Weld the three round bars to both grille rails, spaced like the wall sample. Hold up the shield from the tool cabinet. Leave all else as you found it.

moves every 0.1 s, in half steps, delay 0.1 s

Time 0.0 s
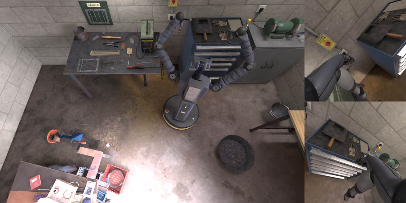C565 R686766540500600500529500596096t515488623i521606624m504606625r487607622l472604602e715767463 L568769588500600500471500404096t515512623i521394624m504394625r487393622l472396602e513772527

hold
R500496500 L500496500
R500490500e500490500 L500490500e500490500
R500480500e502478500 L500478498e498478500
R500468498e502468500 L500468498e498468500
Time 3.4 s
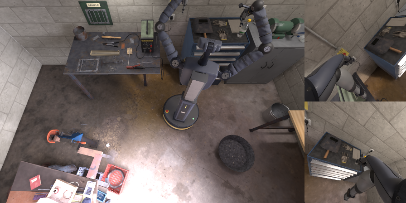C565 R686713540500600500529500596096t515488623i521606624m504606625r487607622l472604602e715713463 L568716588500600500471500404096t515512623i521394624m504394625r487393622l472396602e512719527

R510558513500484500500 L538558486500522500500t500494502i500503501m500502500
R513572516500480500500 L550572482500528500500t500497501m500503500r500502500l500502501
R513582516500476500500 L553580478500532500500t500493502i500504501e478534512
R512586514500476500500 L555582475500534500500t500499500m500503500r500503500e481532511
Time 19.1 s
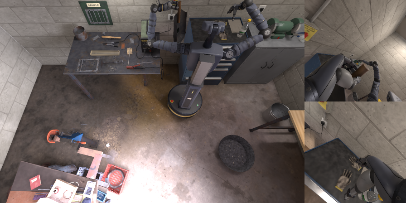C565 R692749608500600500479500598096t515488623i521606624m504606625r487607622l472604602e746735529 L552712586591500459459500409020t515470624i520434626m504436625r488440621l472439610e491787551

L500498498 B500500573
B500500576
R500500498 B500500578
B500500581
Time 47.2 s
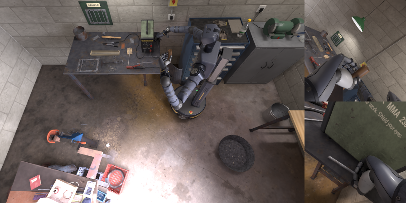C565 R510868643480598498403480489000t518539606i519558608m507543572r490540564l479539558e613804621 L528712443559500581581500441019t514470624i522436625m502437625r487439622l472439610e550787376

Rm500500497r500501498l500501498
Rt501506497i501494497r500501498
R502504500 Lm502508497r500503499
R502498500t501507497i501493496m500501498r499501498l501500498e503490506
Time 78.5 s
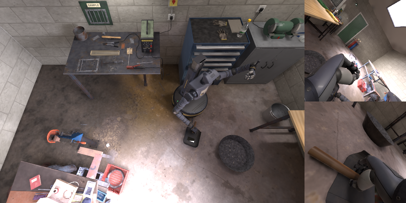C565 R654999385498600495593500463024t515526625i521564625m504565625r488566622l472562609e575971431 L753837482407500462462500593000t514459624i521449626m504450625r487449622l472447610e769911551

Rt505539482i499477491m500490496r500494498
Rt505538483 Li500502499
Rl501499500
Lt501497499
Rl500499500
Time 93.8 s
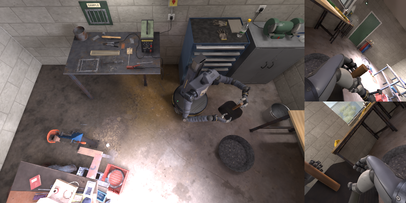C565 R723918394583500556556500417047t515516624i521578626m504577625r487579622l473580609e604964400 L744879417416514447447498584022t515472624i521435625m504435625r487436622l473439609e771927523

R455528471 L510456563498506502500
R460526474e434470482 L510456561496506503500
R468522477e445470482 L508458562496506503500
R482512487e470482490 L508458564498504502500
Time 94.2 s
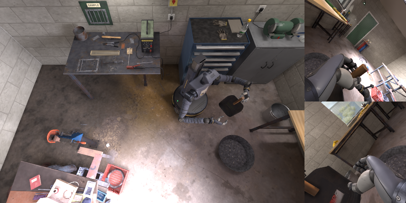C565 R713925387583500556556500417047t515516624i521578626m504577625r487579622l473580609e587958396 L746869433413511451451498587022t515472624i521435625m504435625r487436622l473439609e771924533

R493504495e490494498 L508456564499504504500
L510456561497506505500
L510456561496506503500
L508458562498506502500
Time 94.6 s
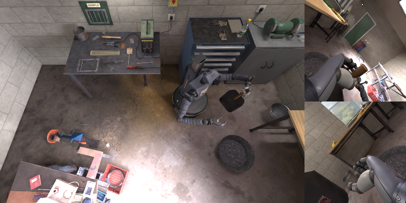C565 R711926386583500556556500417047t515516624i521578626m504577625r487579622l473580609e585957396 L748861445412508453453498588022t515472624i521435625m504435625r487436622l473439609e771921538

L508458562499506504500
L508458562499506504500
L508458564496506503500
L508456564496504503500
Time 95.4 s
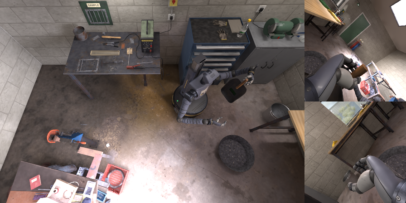C565 R711926386583500556556500417047t515516624i521578626m504577625r487579622l473580609e586957396 L751842474408502460460499592022t515472624i521435625m504435625r487436622l473439609e770914547

L505468544498504502500
L502482524
L499494508
hold
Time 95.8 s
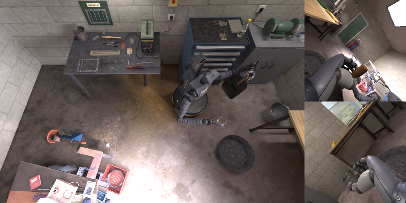C565 R711926386583500556556500417047t515516624i521578626m504577625r487579622l473580609e586957396 L752837482408501462462500592022t516472624i521435625m504435625r487436622l473439609e770912548

hold
Rt500499500i500501500
Rt500493501i499508501m500491497r501494498l500498500
Rt500484501i497518501m501475480r501477487l502484498
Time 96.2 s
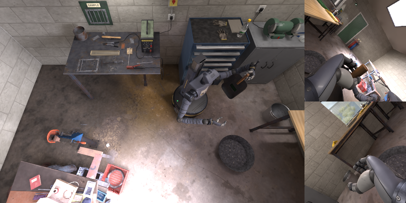C565 R711926386583500556556500417047t515516624i521578626m504577625r487579622l473580609e586957396 L752837482407500462462500593022t516472624i521435625m504435625r487436622l473439609e770912548

Rt500477499i495522499m502469461r502466468l506463482
Rt500480498i495518497m502481462r502472455l506464464
Rm501492476r502486464l504479458
Rm500499489r501497482l501495471
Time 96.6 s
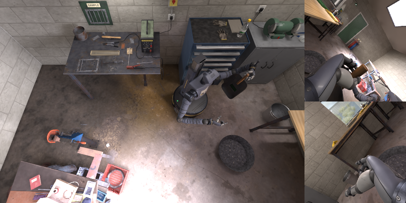C565 R711926386583500556556500417067t515492624i516602625m506545587r489543588l478543589e586957396 L752837482407500462462500593022t515472624i521435625m504435625r487436622l473439609e770912548

Rm500499494l500500488
Rm500500496r500500498l500501497
Rt500499500r500500498l500501499
R500502498498500500500r500500498
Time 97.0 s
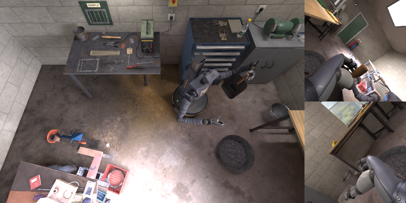C565 R711926386583500556556500417071t515488623i515605624m506544575r490540570l479538561e586957396 L752837482407500462462500593022t515472624i521435625m504435625r487436622l473439609e770912548

R499508492496502503500r500500498l500500499e498502502
R495518483493504505500r500500498e499506506
R493530471489506510500e497506509 Lt502463483
R490540461484508513500r500501499e496506511
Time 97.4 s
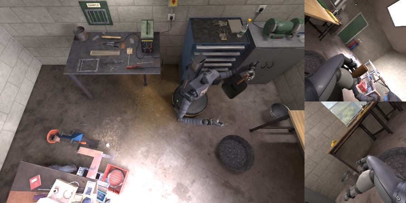C565 R711928384584503555555498416072t515487623i515605624m506544574r490540567l479539560e585957397 L752837482407500462462500593022t515472624i521435625m504435625r487436622l473439609e770912548

R487550455480508515500e494508513
R480564447477510520500e494510515
R472574440475510524500e493512517
R464584437474508526500e491512520
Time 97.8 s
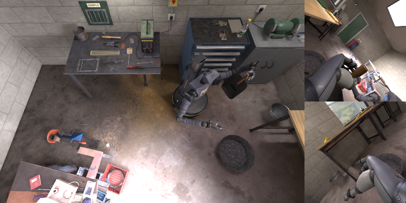C565 R707942372585524546549491413072t515488623i515605624m506544574r490540566l479539560e584960400 L752837482407500462462500593022t515472624i521435625m504435625r487436622l473439609e770912548

R453596434472508531500e490514524
R441606432471506535500e490514526
R429614436472502539500e488512526
R416622442472498541500e486512528
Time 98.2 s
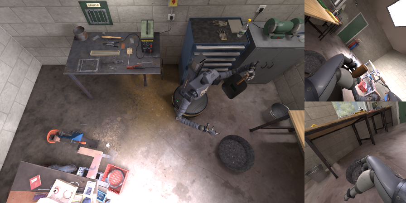C565 R696964357578552535548485414072t515488623i515605624m506544574r490540566l479539560e581962405 L752837482407500462462500593022t515472624i521435625m504435625r487436622l473439609e770912548

R401628449475494544500e485514531
R386630459478490544500e485512533
R376630471480484544500e483512535
R366628484484480543500e483512535
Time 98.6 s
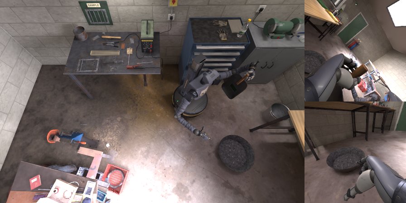C565 R676990348558576528556487418072t515488623i515605624m506544574r490540566l479539560e578964411 L752837482407500462462500593022t515472624i521435625m504435625r487436622l473439609e770912548

R360620495486478539500e486512539
R359602502487480530500e489514544
R365580501483486521500e498518551
R376556495480496513500e507522556
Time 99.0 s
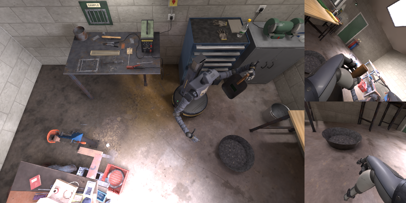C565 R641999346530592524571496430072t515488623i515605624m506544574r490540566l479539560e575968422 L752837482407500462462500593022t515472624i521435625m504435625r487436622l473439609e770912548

R386540493479504509500e515524556
R387536501481508509500e517522556
R385540514483508511500e517518556
R383544528486510512500e517516556
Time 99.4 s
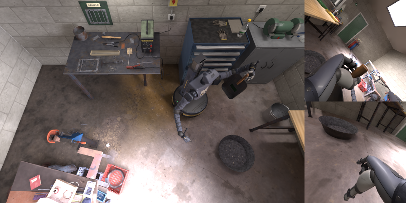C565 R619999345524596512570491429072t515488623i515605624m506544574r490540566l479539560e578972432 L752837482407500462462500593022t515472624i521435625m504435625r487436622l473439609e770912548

R385546540488510514500e517514556
R388544550490508514500e514510552
R395542557494508515500e514506548
R405540563496508515500e513504545
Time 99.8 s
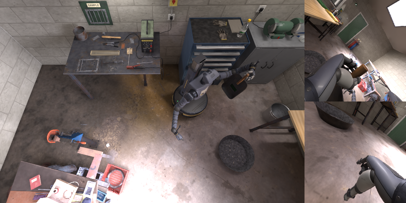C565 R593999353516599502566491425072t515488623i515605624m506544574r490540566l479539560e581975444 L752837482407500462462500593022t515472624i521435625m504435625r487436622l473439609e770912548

R415536566498506514500e512504541
R425532562500506512500e511502535
R436526558500504510500e509502531
R447522551502504510500e506500525
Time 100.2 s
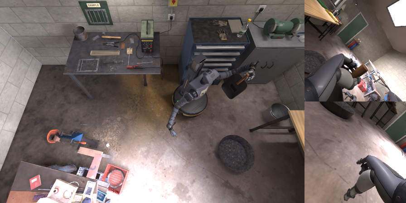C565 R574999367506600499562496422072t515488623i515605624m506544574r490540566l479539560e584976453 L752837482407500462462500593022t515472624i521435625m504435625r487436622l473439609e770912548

R462516542501504508500e505500519
R472510531501502506500e504500514
R485506519e503500508
hold
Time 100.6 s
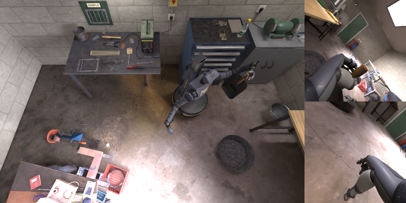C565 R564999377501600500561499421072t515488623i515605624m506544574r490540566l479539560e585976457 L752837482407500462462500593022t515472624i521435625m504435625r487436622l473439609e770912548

hold
hold
B500500499
R500500500 B500500495
B500500489
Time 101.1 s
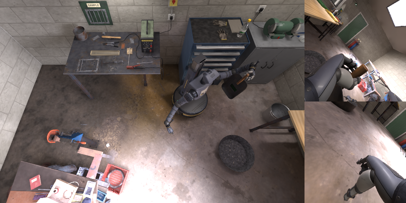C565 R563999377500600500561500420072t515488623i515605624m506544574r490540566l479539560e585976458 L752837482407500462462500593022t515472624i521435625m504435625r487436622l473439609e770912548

B501500481
B501500475
R498502500 L500498498 B501500469
B502500464
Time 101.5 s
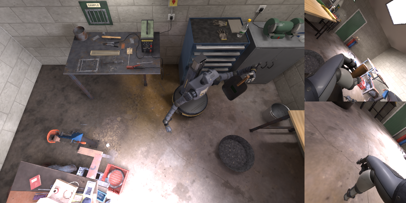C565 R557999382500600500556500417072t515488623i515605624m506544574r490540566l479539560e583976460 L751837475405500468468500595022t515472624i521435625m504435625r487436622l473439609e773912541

R498500500 B502500458
L500498498t501463484r502508497 B502500453
B502500448
B502500443
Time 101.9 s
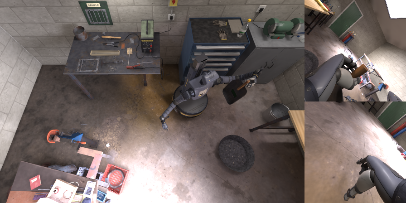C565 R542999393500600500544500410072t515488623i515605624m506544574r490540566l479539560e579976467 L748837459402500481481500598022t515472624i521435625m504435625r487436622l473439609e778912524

Lr501507497 B502500438
B503500433
R500500502 B503500430
L498500498r500506498 B503500427
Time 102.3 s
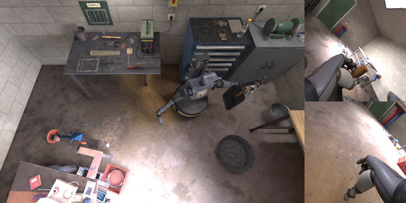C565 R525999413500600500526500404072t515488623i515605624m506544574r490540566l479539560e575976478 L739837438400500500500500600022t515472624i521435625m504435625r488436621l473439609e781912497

B503500424
B503500421
B503500418
B504500416
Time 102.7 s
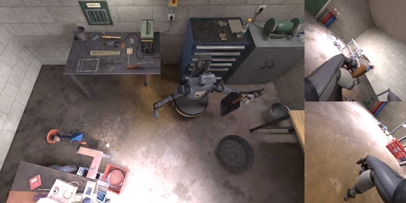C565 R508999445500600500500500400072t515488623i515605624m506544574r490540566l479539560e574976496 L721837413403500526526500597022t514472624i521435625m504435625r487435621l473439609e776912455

B504500415
B504500415
R498500500 B503500414
Lt503463483 B503500414
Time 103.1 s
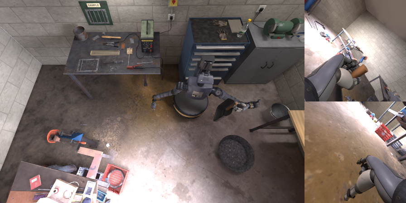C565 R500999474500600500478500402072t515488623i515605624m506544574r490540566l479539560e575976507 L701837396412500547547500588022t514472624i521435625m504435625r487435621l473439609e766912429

B503500415
B504500416
B504500417
B503500419
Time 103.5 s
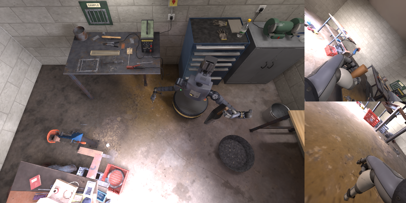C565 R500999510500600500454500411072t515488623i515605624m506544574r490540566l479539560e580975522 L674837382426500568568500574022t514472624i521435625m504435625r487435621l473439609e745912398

B503500422
B503500426
B503500429
B503500432
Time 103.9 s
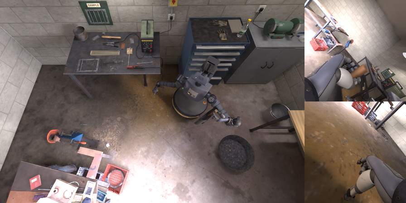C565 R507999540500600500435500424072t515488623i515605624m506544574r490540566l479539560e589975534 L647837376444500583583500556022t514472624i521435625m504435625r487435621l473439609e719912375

Lt504463483r501506498 B503500436
B503500441
R500500498 B502500447
B502500452
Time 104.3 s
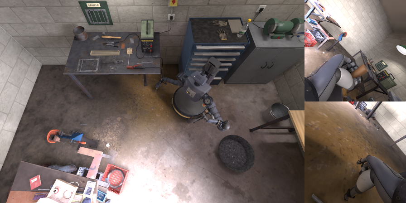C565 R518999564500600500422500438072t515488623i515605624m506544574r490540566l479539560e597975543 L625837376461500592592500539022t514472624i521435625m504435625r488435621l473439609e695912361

B502500457
L502498500 B502500462
B501500468
B501500474
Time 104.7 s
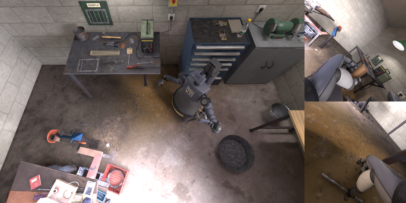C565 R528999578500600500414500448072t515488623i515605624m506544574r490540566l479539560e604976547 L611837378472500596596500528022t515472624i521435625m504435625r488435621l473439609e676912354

R500500498 B501500481
B501500487
R498500498 L502498500 B501500493
hold
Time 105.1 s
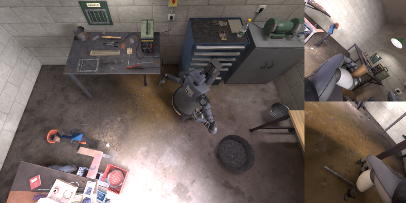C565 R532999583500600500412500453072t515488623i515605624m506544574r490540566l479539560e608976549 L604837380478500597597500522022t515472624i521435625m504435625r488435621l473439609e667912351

hold
Lt505463484m501512495
hold
hold
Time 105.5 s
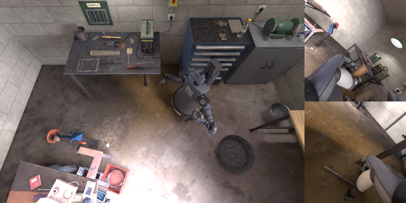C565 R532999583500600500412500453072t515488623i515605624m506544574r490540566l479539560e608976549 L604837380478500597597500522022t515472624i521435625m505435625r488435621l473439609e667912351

R500504500t500508501i500492501
R500508500t500512501i500488501
R500510500t500513501i500488501
R500508500t500511497i500493497
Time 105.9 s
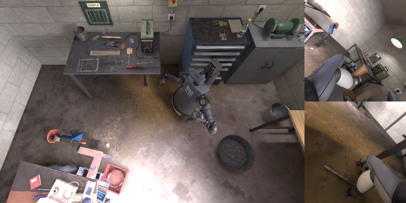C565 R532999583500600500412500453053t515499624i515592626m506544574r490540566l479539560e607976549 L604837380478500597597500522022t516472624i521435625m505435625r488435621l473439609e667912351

R500508500t500511491i500492489
R500510502t501512483i501489482
R500510502t500509486i501490486
R500508500t501511491i502490493
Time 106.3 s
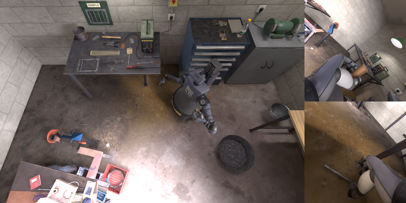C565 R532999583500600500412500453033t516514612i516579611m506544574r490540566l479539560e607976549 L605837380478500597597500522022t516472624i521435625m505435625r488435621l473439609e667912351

R502508500t501510497i501490498
R502510500t501511499
R500510500i501495500
R500508500t500501500i500499500
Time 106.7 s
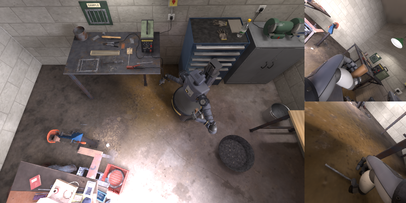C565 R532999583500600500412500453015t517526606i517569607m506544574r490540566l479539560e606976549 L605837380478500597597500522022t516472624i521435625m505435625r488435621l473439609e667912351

R500508500500502500500t500502498i501491497m500500498r500500498l500500498 Lr500504499
R500510500t501500500i500498500m501500500r500499500l501500500
R500510502t501500500i500499500m500500501r500500501
R500508502t501508498i501493498m500500499r500500499l500501499
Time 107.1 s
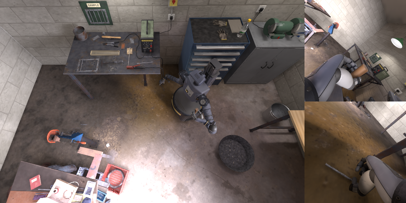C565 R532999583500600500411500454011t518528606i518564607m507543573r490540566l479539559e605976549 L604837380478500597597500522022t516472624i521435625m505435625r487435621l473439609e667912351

R500508500t500501501i500501501m500500501r500501500l500500501
R500508500t500499501m500500501l500500501
R500508500r500500501
R500510502
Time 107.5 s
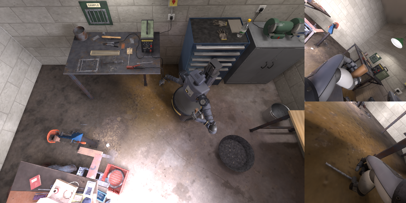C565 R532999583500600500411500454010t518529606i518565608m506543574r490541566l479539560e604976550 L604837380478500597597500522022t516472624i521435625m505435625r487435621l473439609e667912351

R500510502
R500508500
R502508500
R502508500
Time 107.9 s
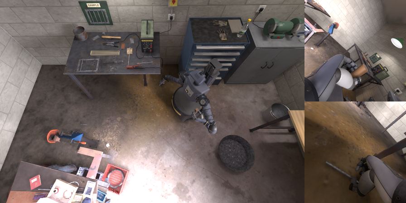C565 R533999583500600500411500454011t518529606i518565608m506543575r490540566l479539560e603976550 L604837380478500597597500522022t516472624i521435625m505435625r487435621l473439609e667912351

R500506500
hold
hold
hold
R502514500
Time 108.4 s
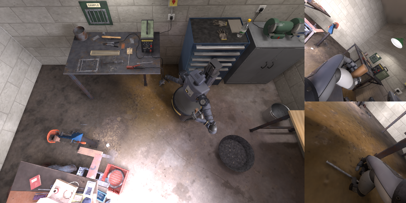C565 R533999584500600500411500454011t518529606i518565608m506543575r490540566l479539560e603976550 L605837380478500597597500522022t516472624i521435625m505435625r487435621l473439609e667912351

R502530500
R500532500
R498526500
R500522500
